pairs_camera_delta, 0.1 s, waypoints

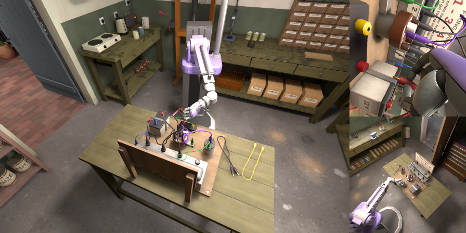R 49 -12 1091, -90 13 42, -23 68 -70, 0, tips 18 36 103, 19 60 104, 7 33 74, -8 29 67, -17 31 60. Base. Camera 1762, -2 -69 -72

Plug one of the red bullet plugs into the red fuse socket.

position x=+0 y=+0 z=+0 rotation rx=+0.2 ry=+0.8 rz=+0.2 grip=+1 thumb thumb_x=+0 thumb_y=+2 thumb_z=-1 index index_x=+1 index_y=-4 index_z=-2 middle middle_x=+0 middle_y=+0 middle_z=+1 ring ring_x=+0 ring_y=+0 ring_z=+0 little little_x=+1 little_y=+0 little_z=+3 | base forward=+0 left=+1 turn_left=+0.0
